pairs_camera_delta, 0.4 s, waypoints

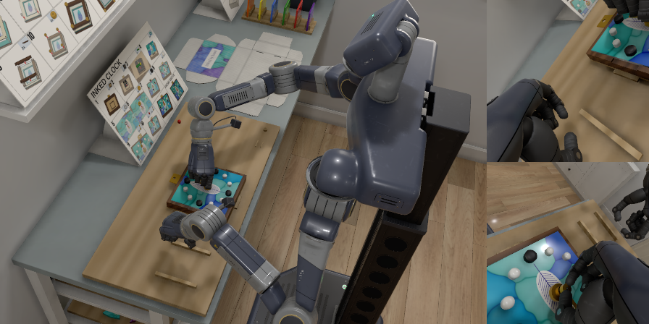R -111 65 1626, -6 67 74, 8 74 -67, 2, tips 18 34 107, 18 57 108, 7 45 63, -10 43 56, -22 41 51. L -169 213 1465, -6 67 74, 73 53 -43, 11, tips 17 -29 107, 18 -65 108, 6 -44 74, -10 -40 66, -21 -39 60. Base. Camera 1330, 6 -67 -74

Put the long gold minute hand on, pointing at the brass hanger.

R: position x=+0 y=+2 z=+2 grip=-2 thumb thumb_x=+0 thumb_y=+12 thumb_z=-6 index index_x=+3 index_y=-14 index_z=-10 middle middle_x=+0 middle_y=+0 middle_z=+0 ring ring_x=+0 ring_y=+0 ring_z=+0 little little_x=+1 little_y=-1 little_z=+1 | L: grip=-1 thumb thumb_x=+0 thumb_y=+0 thumb_z=+0 index index_x=+0 index_y=+0 index_z=+0 middle middle_x=-1 middle_y=+0 middle_z=+0 ring ring_x=+0 ring_y=+0 ring_z=+0 little little_x=+0 little_y=-1 little_z=+0 | base forward=+0 left=+0 turn_left=+0.0
